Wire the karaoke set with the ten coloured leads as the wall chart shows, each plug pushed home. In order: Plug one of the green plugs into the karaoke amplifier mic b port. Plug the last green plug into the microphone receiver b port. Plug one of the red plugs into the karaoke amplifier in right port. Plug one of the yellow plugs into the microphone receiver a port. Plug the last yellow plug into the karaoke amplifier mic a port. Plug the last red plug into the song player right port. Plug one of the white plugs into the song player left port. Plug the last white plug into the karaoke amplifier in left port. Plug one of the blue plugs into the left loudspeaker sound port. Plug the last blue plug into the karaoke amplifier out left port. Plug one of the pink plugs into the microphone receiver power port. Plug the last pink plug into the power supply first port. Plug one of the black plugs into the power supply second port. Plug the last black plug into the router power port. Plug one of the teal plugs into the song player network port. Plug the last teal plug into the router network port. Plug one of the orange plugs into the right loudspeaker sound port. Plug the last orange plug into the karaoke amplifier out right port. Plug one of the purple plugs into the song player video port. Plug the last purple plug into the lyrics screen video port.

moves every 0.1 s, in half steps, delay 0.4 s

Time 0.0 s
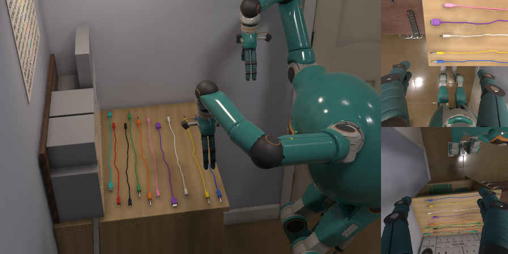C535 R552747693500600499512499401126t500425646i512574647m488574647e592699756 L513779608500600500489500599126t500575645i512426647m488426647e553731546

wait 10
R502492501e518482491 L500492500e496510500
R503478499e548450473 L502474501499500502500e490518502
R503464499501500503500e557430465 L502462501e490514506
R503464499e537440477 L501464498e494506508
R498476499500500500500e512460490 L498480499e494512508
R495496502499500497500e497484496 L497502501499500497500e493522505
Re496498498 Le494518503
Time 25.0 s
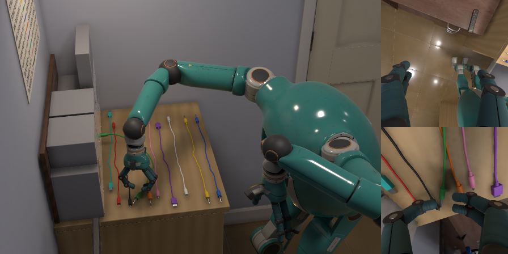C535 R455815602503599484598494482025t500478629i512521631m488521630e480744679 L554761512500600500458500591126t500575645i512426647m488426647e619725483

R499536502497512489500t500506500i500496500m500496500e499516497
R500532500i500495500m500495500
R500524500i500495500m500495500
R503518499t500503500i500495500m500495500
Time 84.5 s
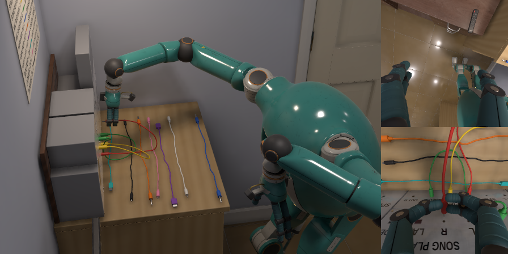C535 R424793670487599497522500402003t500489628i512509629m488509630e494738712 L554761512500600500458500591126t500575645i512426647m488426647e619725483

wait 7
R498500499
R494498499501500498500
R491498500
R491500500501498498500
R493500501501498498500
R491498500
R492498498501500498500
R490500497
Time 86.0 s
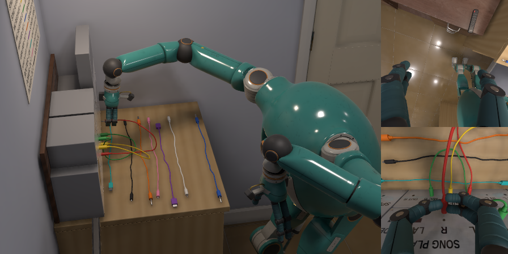C535 R423793670488599497522500402003t500489628i512509629m488509630e493738711 L554761512500600500458500591126t500575645i512426647m488426647e619725483

R489500499
R489500499
R489500499
R489502499
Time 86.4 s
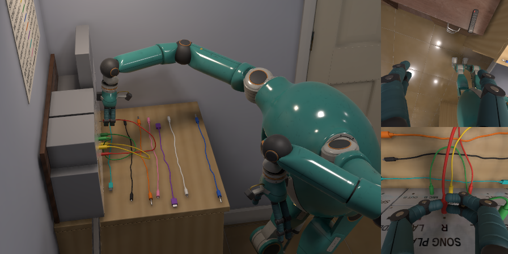C535 R421792670489599498523500403003t500489628i512509629m488509630e492739708 L554761512500600500458500591126t500575645i512426647m488426647e619725483

R488502498
R487500500
R485500499
R483502498
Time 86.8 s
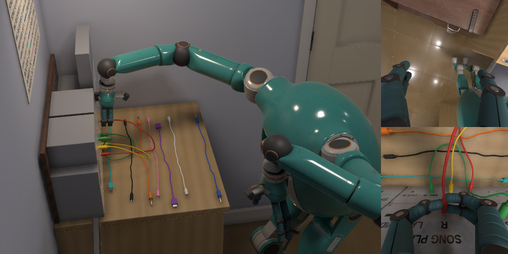C535 R419792669489599498523500403003t500489628i512509630m488509630e490740706 L554761512500600500458500591126t500575645i512426647m488426647e619725483

R483502498
R483500498
R483502498
R483502498
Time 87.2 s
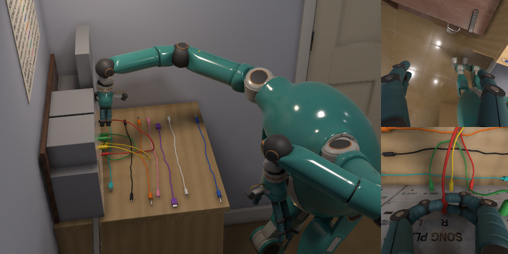C535 R417792669489599498523500403003t500489628i512509630m488510630e489740704 L554761512500600500458500591126t500575645i512426647m488426647e619725483

hold
hold
R488502498t500520485i500483489m500481488
R491502500t500511493i500492495m500491494
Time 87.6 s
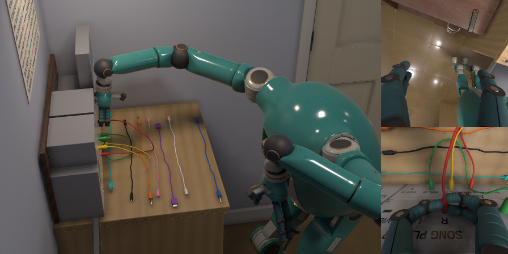C535 R416792669490599498523500403003t500489628i512509630m488510630e489741703 L555761512500600500458500591126t500575645i512426647m488426647e619725483

R492502498t500499500i500503500m500502499
R494500499t500494501i500507501m500506500
R498486499t500493501i500507501m500506500e504488502
R512470504500502500500i500506501m500506501e507478508
R538466518500514500500t500498501i500502501
R562474533497530501500t500497500i500503500m500504500
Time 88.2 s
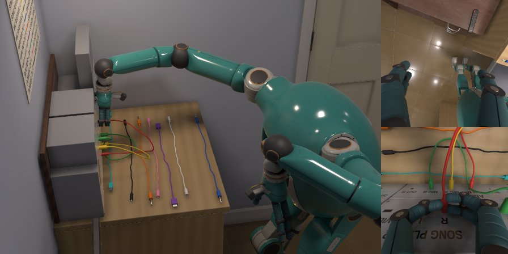C535 R416792669489599498523500403005t500488628i512510630m488511630e489740703 L554761512500600500458500591126t500575645i512426647m488426647e619725483

R581490547497544501500t500497500i500503500m500503500
R587488553497552501500
R586494555496554500500
R580502554496556500500
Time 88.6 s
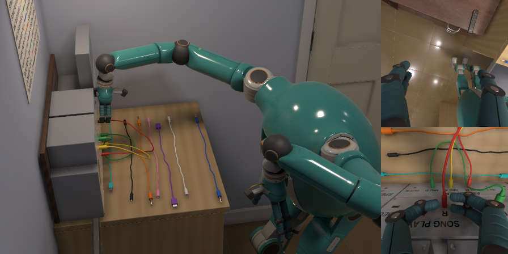C535 R419787670488599498519500402018t500482629i512517631m488517631e491736707 L554761512500600500458500591126t500575645i512426647m488426647e619724483

R570516555497556501500
R564528559498556499500
R555540559497556501500
R549550557499556502500e550488524
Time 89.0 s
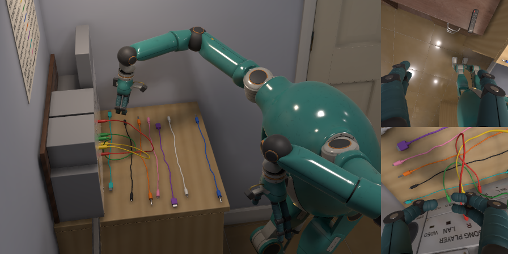C535 R437785682487599501483499402023t500479629i512520631m488520631e506731723 L554761512500600500458500591126t500575645i512426647m488426647e619725483

R549556557499556502500e546490520
R550554556499556502500
R555556559499556502500
R556556557499554502500
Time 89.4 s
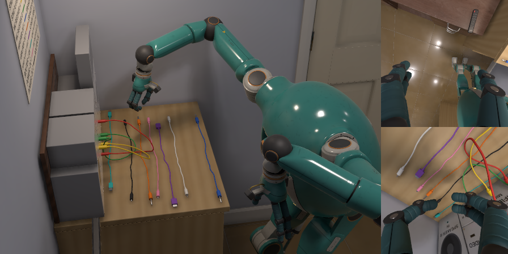C535 R452791694487599505444497417024t500479629i512520631m488520631e521725732 L554761512500600500458500591126t500575645i512426647m488426647e619725483

R555550554501546503500
R552544548502540501500
R539534534500528500500
R525524525500518500500
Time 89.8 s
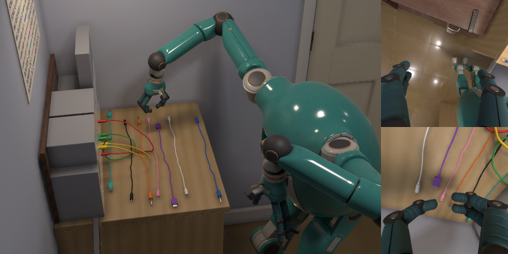C535 R463803707489599510415496448024t500479629i512520631m488520631e531722736 L554761512500600500458500591126t500575645i512426647m488426647e619725483

R513514514
R503504504500502500500
hold
hold
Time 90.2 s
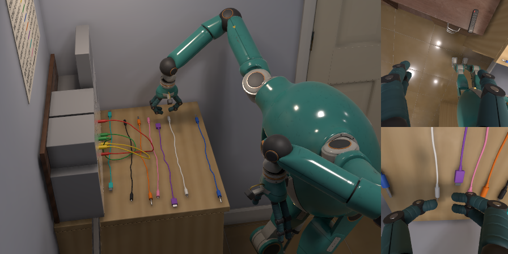C535 R473813717491599514403495476024t500479629i512520631m488520631e537719737 L554761512500600500458500591126t500575645i512426647m488426647e619725483

hold
R503514499500502500500
R505530498500504500500
R507544499500504500500
R505546498500504500500t500506500i500495500m500496500
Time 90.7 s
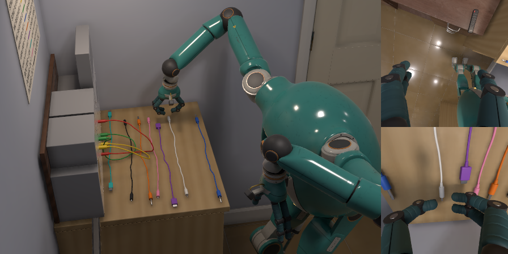C535 R475815718492599514402495479024t500479629i512520631m488520631e537718737 L554761512500600500458500591126t500575645i512426647m488426647e619725483

R503538499m500495500
R501528498i500495500m500495500
Rt500503500i500495500m500495500
R503508499i500496501m500495500
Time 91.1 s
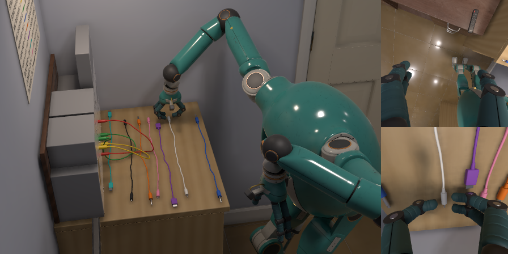C535 R476822718492599514402495482024t500479629i512520631m488520631e535719736 L554761512500600500458500591126t500575645i512426647m488426647e619725483

Rt500502501i500496501m500495500
Rt500502501i500496501m500495500
Rt500498501i500496501m500500499
Rt500499501i500501501m500499500
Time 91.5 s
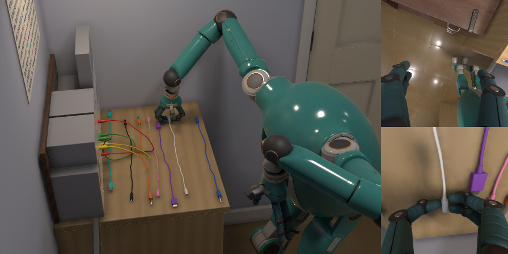C535 R476825718492599514402494483011t500486629i512514630m488514631e532721736 L554761512500600500458500591126t500575645i512426647m488426647e619725483

Rt500508495i500495497m500492495
Rt500517489i500488493m500485491
R502506501t500522483i500483489m500481487
Ri500483490m500481488
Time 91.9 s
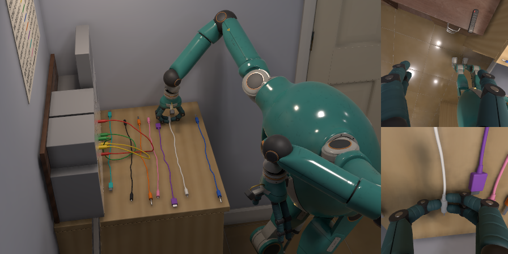C535 R476825718492599514402494483008t500486629i512510630m488511631e532721736 L554761512500600500458500591126t500575645i512426647m488426647e619725483

Rt500521484i500483490
R502502501m500480488
R502486501t500521484i500482490
R499464497500496500500
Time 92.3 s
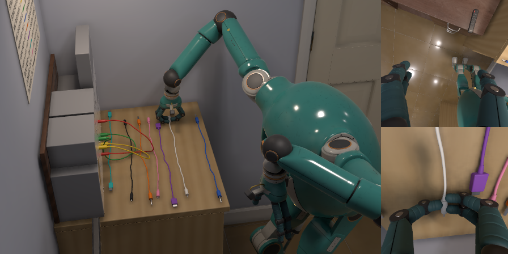C535 R476826718492599514402495483004t500488628i512509628m488510629e532721736 L554761512500600500458500591126t500575645i512426647m488426647e619725483

R491440482500484500500t500521484m500480488e527492505
R485426465501472498500t500519487i500485491m500482490e522496505
R478418443500458496500t500517489i500486492m500484491e506498501
R471418426501450494500e487506500
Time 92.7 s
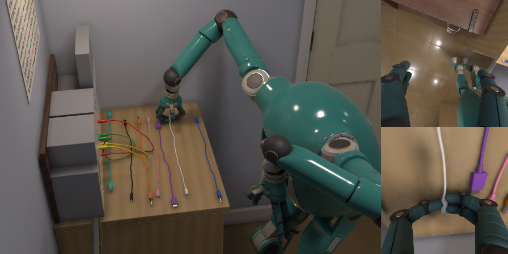C535 R476824718492599514402495482003t500489628i512509629m488509630e533721736 L554761512500600500458500591126t500575645i512426647m488426647e619725483

R468424415503444495500t500519486i500484490m500482489
R467434412502444496500t500521483i500482488m500480487
R464444413502444496500t500523481i500481487m500478486
R460454413502444496500t500521484i500483489m500481488
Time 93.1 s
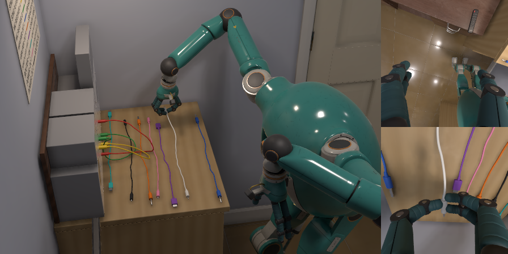C535 R473807709491599512409497459003t500489629i512508630m488509631e537719737 L554761512500600500458500591126t500575645i512426647m488426647e619725483

R455462410502442496500t500518487i500486491m500483490
R447470411504442497500i500486492
R438480413505442498500t500518487
R430492418505442498500
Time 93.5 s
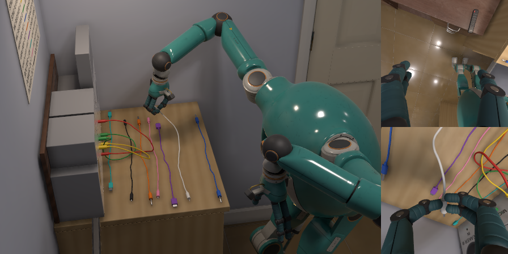C535 R465793690489599510435500424003t500489629i512508630m488509631e528723735 L554761512500600500458500591126t500575645i512426647m488426647e619725483

R418506429505444498500e420530433
R407514440504446500500
R408520456504454502500t500519486i500485491m500482489
R419522473502462501500t500521483i500483489m500481487
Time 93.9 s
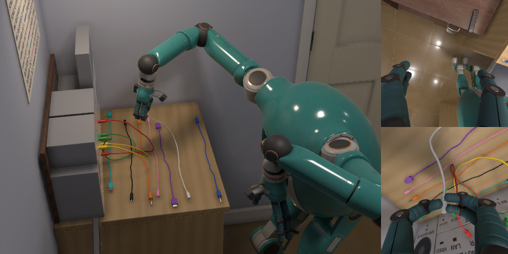C535 R453788671487599507473504404003t500488630i512508630m488509631e510729726 L554761512500600500458500591126t500575645i512426647m488426647e619725483

R437520487502472501500t500523481i500482487m500479485
R455514495502482501500t500524480i500481487m500478485
R478508499t500523482i500482488m500479486
R494502499501498503500t500520485i500484490m500482488
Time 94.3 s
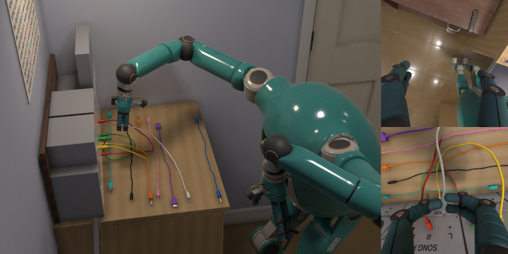C535 R434791659486599505510506401003t500488630i512508630m488509631e495736712 L554761512500600500458500591126t500575645i512426647m488426647e619725483

R500500500t500518487i500486492m500483490
Ri500486491
hold
hold
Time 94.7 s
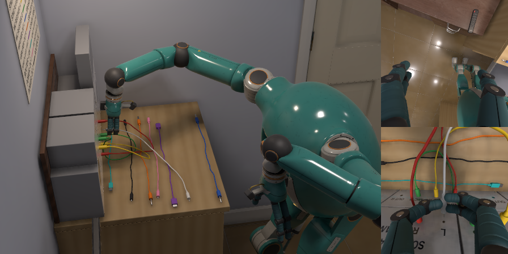C535 R426793657486599504522507403003t500488630i512508630m488509631e490740705 L554761512500600500458500591126t500575645i512426647m488426647e619725483

hold
hold
hold
hold
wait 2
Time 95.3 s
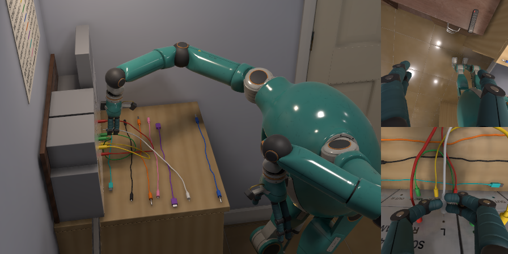C535 R426793657485599504522507403003t500488630i512508630m488509632e490740705 L554761512500600500458500591126t500575645i512426647m488426647e619725483

hold
hold
hold
hold
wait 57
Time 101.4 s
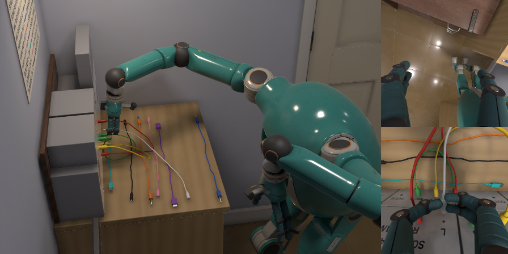C535 R426793657485599504522507403003t500488630i512508631m488509632e490740705 L554761512500600500458500591126t500575645i512426647m488426647e619725483

hold
hold
hold
hold
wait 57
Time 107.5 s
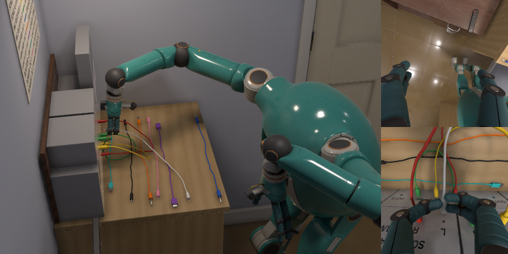C535 R426793657485599504522507403003t500488630i512508631m488509632e490740705 L554761512500600500458500591126t500575645i512426647m488426647e619725483

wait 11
R498498499501500498500
R496498500501500494500
R493496501502500488500
R491496500503500486500
R492496498502500488500
R492498498502500492500
R492498498
R491500500
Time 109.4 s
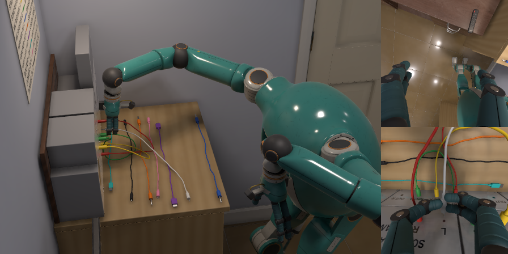C535 R425792658490599505522507403003t500488630i512508631m488509632e488740702 L554761512500600500458500591126t500575645i512426647m488426647e619725483

R489500499
R489500499501500503500
R489500499500500504500
R489500499
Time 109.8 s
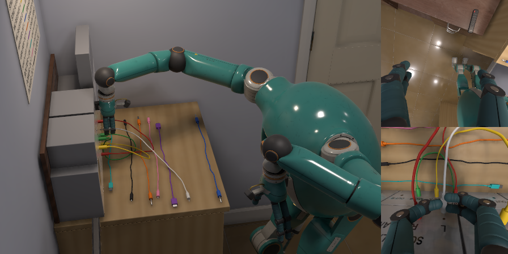C535 R423792657497600506523507403003t500488630i512508631m488509632e486741697 L554761512500600500458500591126t500575645i512426647m488426647e619725483

R488500498499500502500t500520485i500484490m500481488
R486502497498500504500t500522482i500482488m500480486
R485500499t500524480i500481486m500478484
R483500498500500504500t500525479
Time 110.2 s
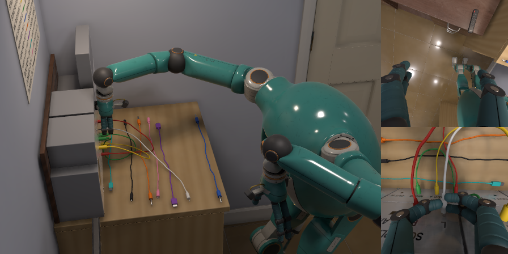C535 R421792657495600506522507403003t500488630i512508631m488509632e485741696 L554761512500600500458500591126t500575645i512426647m488426647e619725483

R481500497500500504500i500480486
R480502499500500504500m500477484
R479502498499500506500
hold
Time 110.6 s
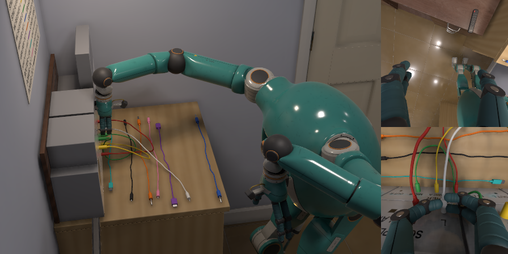C535 R420792657494600506523507403003t500488630i512508631m488509632e485741695 L554761512500600500458500591126t500575645i512426647m488426647e619725483

R479502498
hold
hold
R485502499t500524480i500481487m500478485
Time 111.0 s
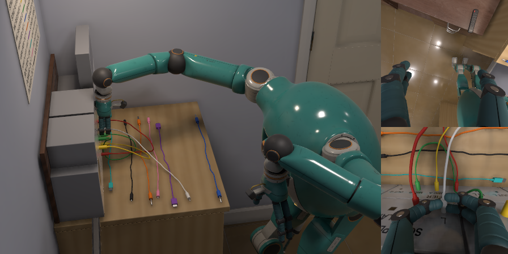C535 R419792656492599506523508403003t500488630i512508631m488509632e485741694 L555761512500600500458500591126t500575645i512426647m488426647e619725483

R491502500t500516487i500488491m500486490
Rt500503496i500501497m500499496
R494498499t500495499i500508500m500506499
R499482497t500494500i500508501m500507499
R510468494498498499500t500494501i500508502m500507500
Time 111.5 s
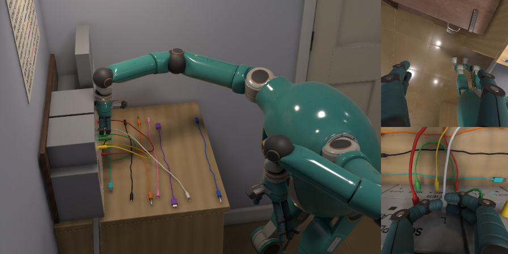C535 R419792656491599506523508403003t500488630i512508631m488509632e485741695 L554761512500600500458500591126t500575645i512426647m488426647e619725483

R542472481498486499500t500497501i500504501m500503500
R571482468497472501500t500497500i500503500m500503500e524480544
R595490457496460500500t500496500i500503500m500503500
R607494448494452499500t500497500
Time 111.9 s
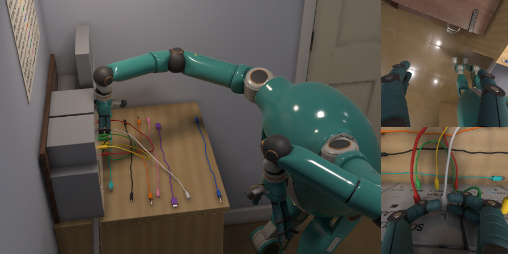C535 R419789656490599505523508403013t500484629i512514630m488515630e485741696 L554761512500600500458500591126t500575645i512426647m488426647e619725483

R611502443494446499500
R609506440494442499500
R602516436495440497500
R594526434496440495500
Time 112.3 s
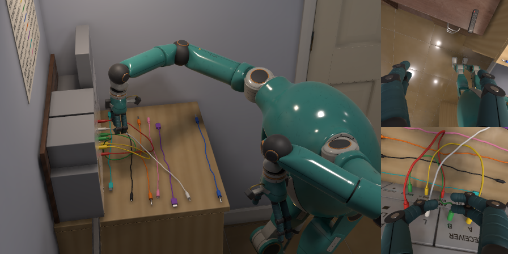C535 R436786649489599501544506411022t500480629i512519631m488519630e489737703 L554761512500600500458500591126t500575645i512426647m488426647e619725483

R584540431495442497500e488512485
R576550429495442497500e482518475
R572556427496442495500e474530464
R575560427496442495500e471536456
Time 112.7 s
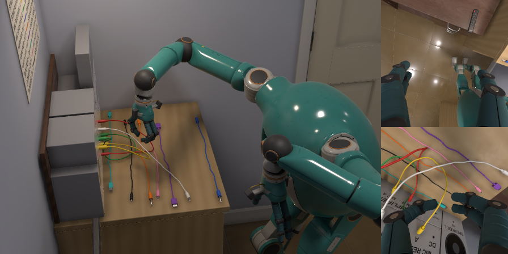C535 R459788636491599493578503437024t500479630i512520631m488520630e493736709 L554761512500600500458500591126t500575645i512426647m488426647e619725483

R580558427496442495500e472540451
R582552430496446495500e474540443
R576550438498456495500e475538439
R567540447497464496500
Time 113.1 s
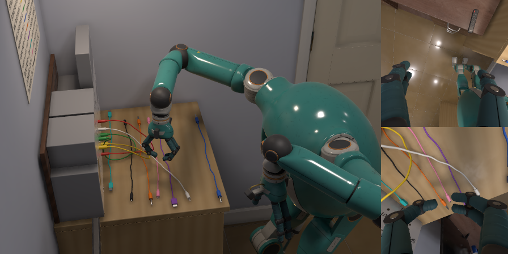C535 R475799621498599488597499476024t500479630i512520631m488520630e489741703 L554761512501600500458500591126t500575645i512426647m488426647e619725483

R550530461499474497500
R534520475498484499500
R517510489498492499500
hold
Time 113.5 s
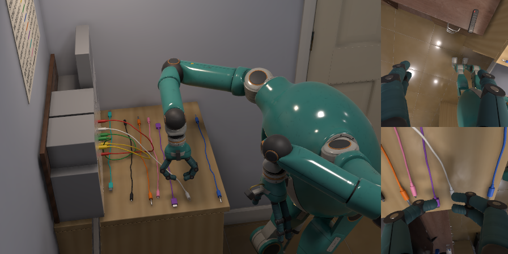C535 R492810607506599486599496514024t500479630i512520631m488520630e483749691 L554761512500600500458500591126t500575645i512426647m488426647e619725483

R500500500
hold
hold
R494514503500496500500
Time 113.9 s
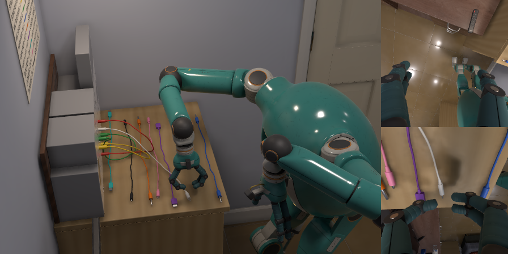C535 R499814602509599486597495525024t500479630i512520631m488520630e481754684 L554761512500600500458500591126t500575645i512426647m488426647e619725483

R490530511500490500500
R489540512500488500500
R493544510500490500500t500506500i500495500m500496500
R495538504m500495500
R499528502t500506500i500495500m500495500
R500516500i500495500m500495500
